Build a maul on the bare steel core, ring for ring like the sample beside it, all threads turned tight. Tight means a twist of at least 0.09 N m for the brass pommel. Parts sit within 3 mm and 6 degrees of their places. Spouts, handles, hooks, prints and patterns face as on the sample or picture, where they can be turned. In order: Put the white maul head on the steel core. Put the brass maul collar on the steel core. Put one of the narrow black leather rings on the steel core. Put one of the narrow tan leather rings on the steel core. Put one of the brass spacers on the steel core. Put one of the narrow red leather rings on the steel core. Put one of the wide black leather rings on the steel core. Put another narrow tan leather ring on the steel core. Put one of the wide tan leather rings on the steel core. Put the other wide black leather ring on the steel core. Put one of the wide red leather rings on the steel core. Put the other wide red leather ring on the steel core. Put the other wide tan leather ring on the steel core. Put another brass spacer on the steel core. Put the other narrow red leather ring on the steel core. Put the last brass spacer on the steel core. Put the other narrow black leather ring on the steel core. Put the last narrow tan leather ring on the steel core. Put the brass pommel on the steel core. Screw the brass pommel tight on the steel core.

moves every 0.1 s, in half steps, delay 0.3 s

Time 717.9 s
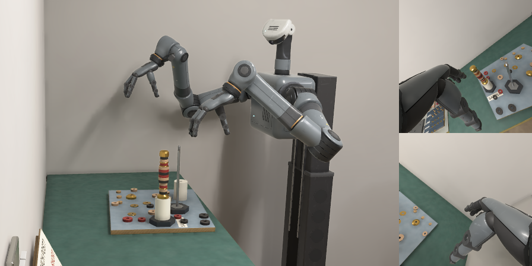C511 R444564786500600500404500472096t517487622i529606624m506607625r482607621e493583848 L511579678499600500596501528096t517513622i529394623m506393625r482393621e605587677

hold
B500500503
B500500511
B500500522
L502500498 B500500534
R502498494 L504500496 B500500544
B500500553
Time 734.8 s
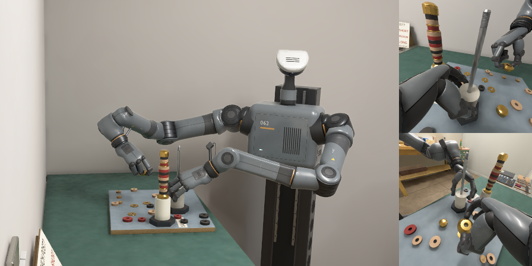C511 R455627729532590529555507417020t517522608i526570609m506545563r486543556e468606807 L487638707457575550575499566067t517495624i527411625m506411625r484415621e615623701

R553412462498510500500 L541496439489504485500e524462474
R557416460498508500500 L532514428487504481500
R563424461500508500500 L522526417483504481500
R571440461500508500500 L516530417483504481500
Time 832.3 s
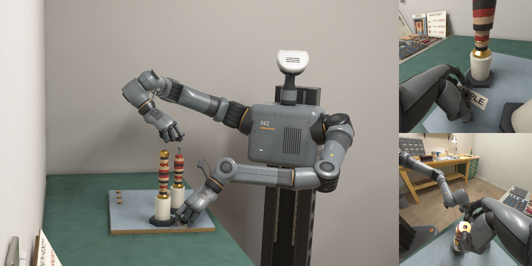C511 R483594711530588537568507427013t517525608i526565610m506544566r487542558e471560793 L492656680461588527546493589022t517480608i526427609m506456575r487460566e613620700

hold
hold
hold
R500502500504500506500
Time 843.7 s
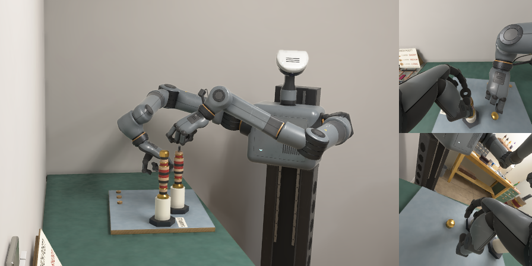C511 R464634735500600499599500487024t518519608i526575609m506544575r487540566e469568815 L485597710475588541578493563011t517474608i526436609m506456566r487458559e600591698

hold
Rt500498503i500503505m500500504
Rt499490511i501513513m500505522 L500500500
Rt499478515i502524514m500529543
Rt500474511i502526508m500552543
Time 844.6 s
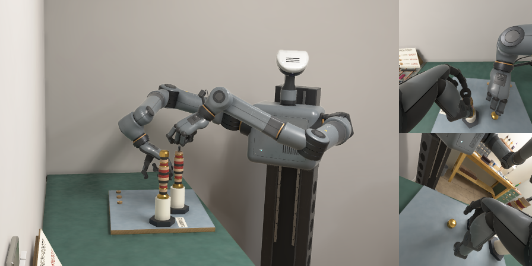C511 R465634735499600499599500487079t517495623i529602624m506579622r487540566e469568815 L485597710475588541578493563011t517474608i526436609m506456566r487458559e600591698

Rt500502500i499494501m500497499
R506506502t500508501i499488501m500489499 L500504500499500492500
R512512503t500513501i499490500 L500510500495500488500
R514514505t500516501i499492499m500488500 L500512502497500492500
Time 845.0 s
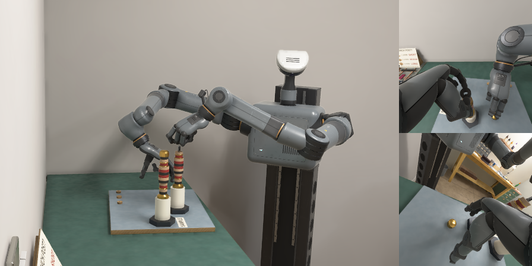C511 R465634735499600499599500487096t517488622i529603624m506606625r487540566e469568815 L485597710475588541578493563011t517474608i526436609m506456566r487458559e600591698

R514514505t500514500i499493499m500487500 L500516500498500496500
R516514505t500514500i499489500m500488500 L500516498
R516514505t500514500i499489500m500488500 L502516500
R514516505t500506500i499488500m500489500 L502516500
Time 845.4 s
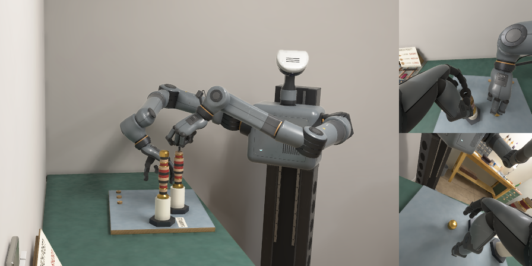C511 R467637736499600499599500487069t517505623i528590625m506590624r487540566e469569816 L485600710481590539577489563011t517474608i526436609m506456566r487458559e598590699

R514518505t500503500i500495500m500495500 L500512500
R514518503t500502500i500495500m500495500 L500506500
R514516503m500498500
R512516503t500499500i500499500m500500501
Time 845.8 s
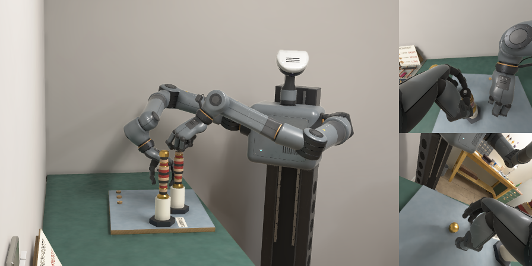C511 R470640737499600499599501487046t517515623i526578625m506578624r487540566e469569817 L485603710481590539577489563011t517474608i526436609m506456566r487458559e599592698

R512518505t500504500i500497500m500498500e500496498 L500500500
R508516505t500502500i500499500m500499500
R504512500t500504500i500498500m500498500
R504514500t500501500i500501500m500501500
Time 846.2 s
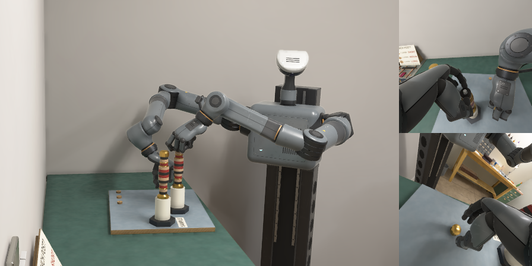C511 R473644737499600500599501487043t517516623i526575625m506576625r487540566e469569817 L485604710481590539577489563011t517474608i526436609m506456566r487458559e599592698

R502512500m500501500
R502512502t500499500 Lt500498499i499504499
R502512502
hold
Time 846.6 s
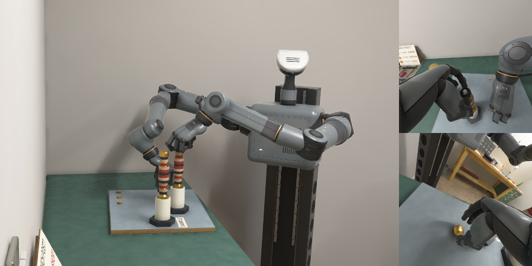C511 R474648737499600499599501487039t517519623i526574625m506575625r487540566e469569816 L485604710481590539577489563011t517474608i526436609m506456566r487458559e599592698

hold
hold
R500512500 Lt501499499i500502499
R500526500 L500502500t501500500i500501500
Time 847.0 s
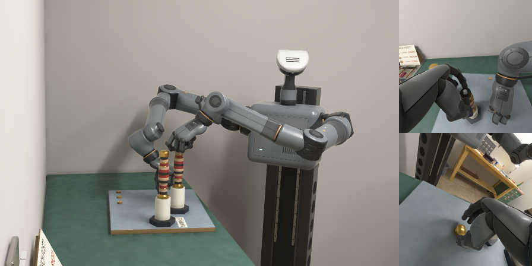C511 R474649738499600499599501487040t517519623i526575625m506575625r487540566e469570816 L485604710481590539577489563011t517474608i526436609m506456566r487458559e599592698

R500526500 L500500500t500501500i500499500
R500516500 L502498498t500502500i500498500
R502506500 L509488489t499503500i500498499
L518480475t499504500i500497499
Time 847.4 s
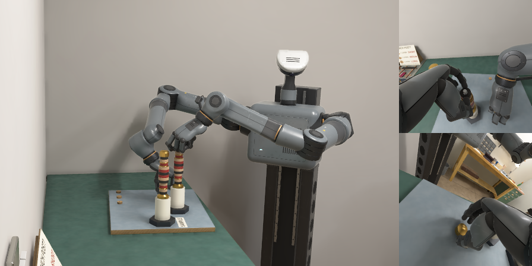C511 R474653738499600499599500487040t517519623i526575625m506575625r487540566e468571815 L485604710481590539577489563012t517474608i526435610m506456566r487458559e599592698

L531472458t500507500i501492500m500500503r500501503e527488484
L543472441t501505500m500500506r500501505e536486479
L555482432m500500506r500501505
L562494428m500500505r500501505
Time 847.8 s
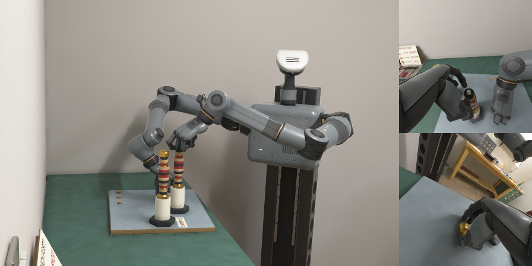C511 R474654738499600499599500487040t517519623i526575625m506575625r487540566e468571815 L488601706481590539577489563017t517478608i526432609m506456566r487458559e602591696

L566498425m500500503
R500500500 L566498425m500500502
L566500427r500500501
L564500429m500500501
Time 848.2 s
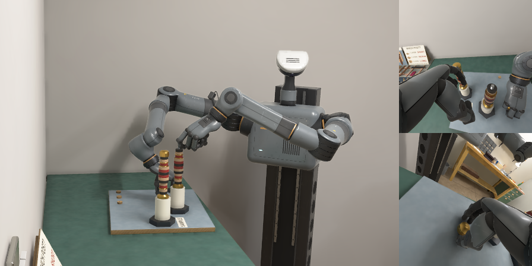C511 R474654738499600499599501487040t517519623i526575625m506575625r487540566e468571815 L500598691481590538577490563024t518482608i526426609m506456573r487460565e613592691

L564500427
L566504427
L563506431
L555504440e537494495
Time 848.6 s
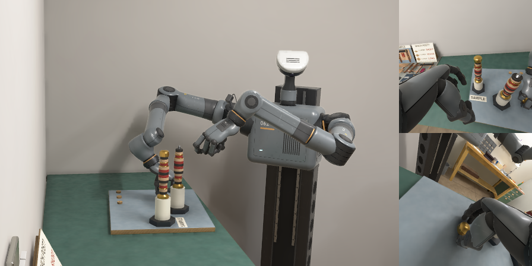C511 R474654738499600499599501487040t517519623i526575625m506575625r487540566e468571815 L514598675481590539577490563024t518482608i526426609m506456574r487460566e623593688

L533502464e522496498
L511500487e504496498
Rm500499500
hold
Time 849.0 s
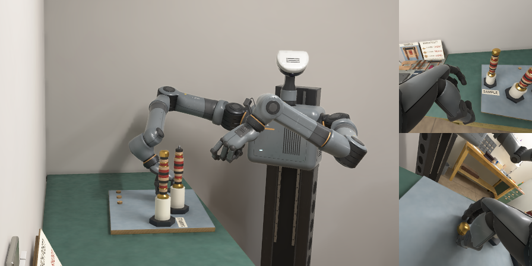C511 R474654738499600499599501487040t517519623i526575625m506575625r487540566e468571815 L527598660481590538577490563024t518482608i526426609m506456575r487460566e631594687

hold
hold
Rt500505500i499494500m500495500
hold
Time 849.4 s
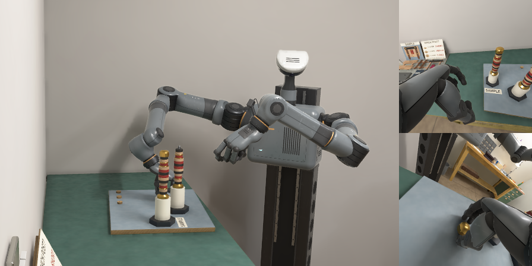C511 R474654738499600499599501487040t517519623i526575625m506574625r487540566e468571815 L527599660481590538577489563024t518482608i526426609m506456575r487460566e631593687

Ri499494500m500495500
Rt500504500i499494500m500495500
Rt500504500i499494500m500495500
Rt500501500i499494500m500495500
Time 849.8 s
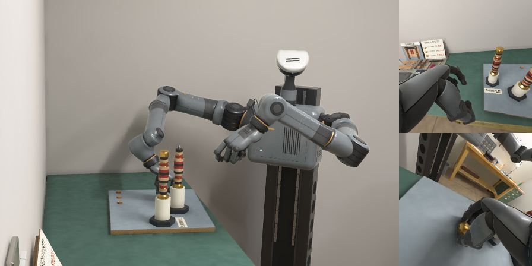C511 R474654738499600499599501487030t517523623i525569625m506569625r487540566e468571815 L527599660481590538577489563024t518482608i526426609m506456575r487460566e631593687

Rt500505499i500497499m500498499
Rt501512497i500496498m500497498r500500497
Rt502518495i500494497m500495497
Rt502516496r500500497
Rt501516497i499491498m500492498r500500497
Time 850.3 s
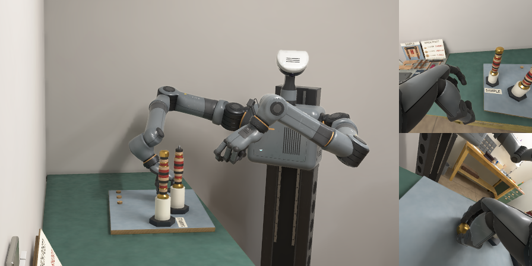C511 R474654738499600499599501487026t517524624i525566625m506567625r487540566e468571815 L527599660481590538577489563024t518482608i526426609m506456575r487460566e631593687

Rt501515497r500500497
Rr500500497
Rm500492497r500500497
hold
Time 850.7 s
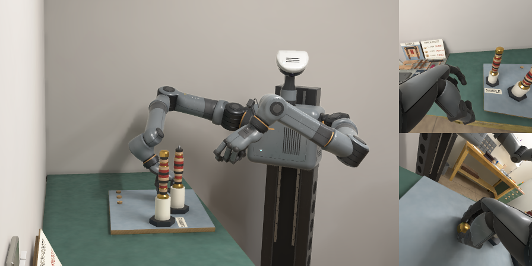C511 R474654738499600499599501487025t517525623i525566625m506567625r487540562e468571815 L527599660481590538577489563024t518482608i526426609m506456575r487460566e631593687

Rr500501498
hold
hold
R500490500t502516496r500501498
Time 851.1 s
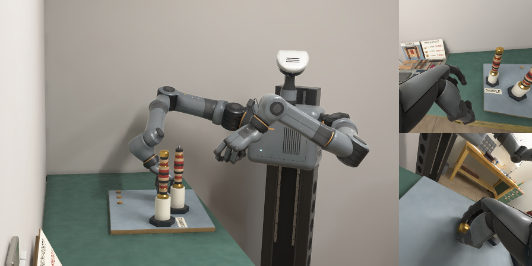C511 R474654738499600499599501487025t516525624i525566625m506566625r487541558e468571815 L527599660481590538577489563024t518482608i526426609m506456575r487460566e631593687

R500474498
R502450496
R507428492500498498500
R511412489
R511406485498498498500
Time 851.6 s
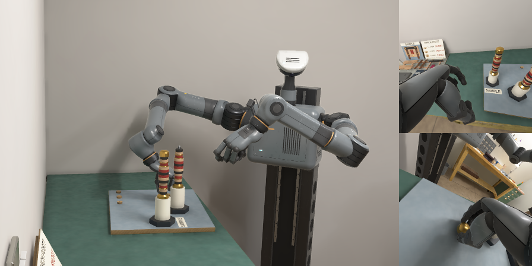C511 R474649737499600499599501487025t517525624i525566625m506566625r487542556e469570816 L527599660481590538577489563024t518482608i526426609m506456575r487460566e631593687

R513404483
R511402483498500498500
R511402481e505480492
R512402477
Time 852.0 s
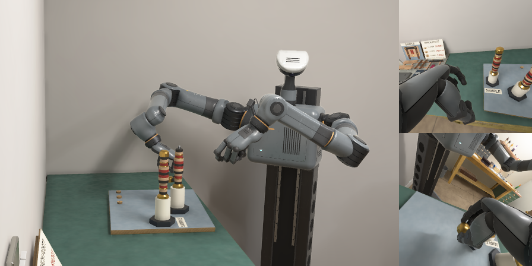C511 R476629734501600498599499489025t517525624i525566625m506566625r487542556e470566818 L527599660481590538577489563024t518482608i526426609m506456575r487460566e631593687

R514404469500498500500
R517410463
R520416453
R521422441502502502500
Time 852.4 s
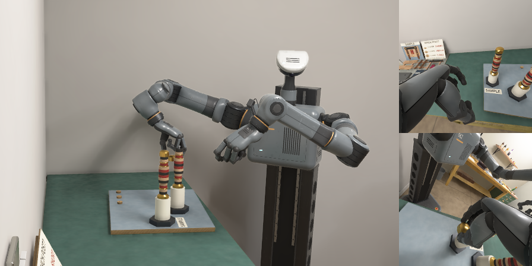C511 R479607729501600497599498489025t517525624i525566625m506566625r487542556e470563814 L527599660481590538577489563024t518482608i526426609m506456575r487460566e631593687

R519438439
R518464443502502502500e507486438
R513490457502502502500
R506514476
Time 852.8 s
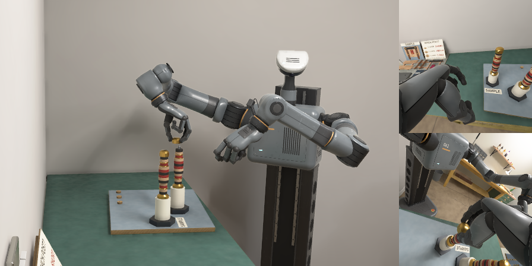C511 R483591718501600499599499489025t517525624i525566625m506566625r487542556e470561802 L527599660481590538577489563024t518482608i526426609m506456575r487460566e631593687

R501522492
R500512498
hold
hold
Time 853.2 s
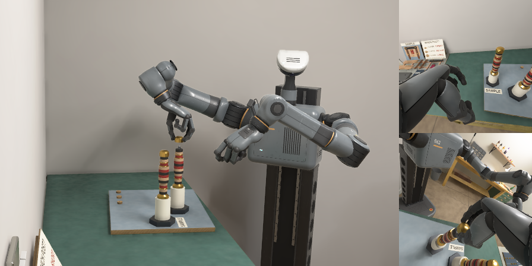C511 R485592711500600500599500488025t517525624i525566625m506566625r487542556e471560795 L527599660481590538577489563024t518482608i526426609m506456575r487460566e631593687

hold
hold
hold
R502502502
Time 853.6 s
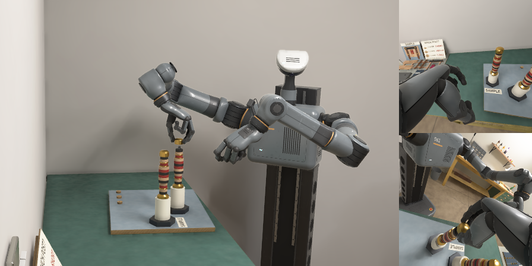C511 R485592711500600499599500488025t517525624i525566625m506566625r487542556e471560795 L527599660481590538577489563024t518482608i526426609m506456575r487460566e631593687

R502506504
R502508502
R500508500
R500508500
R500508500
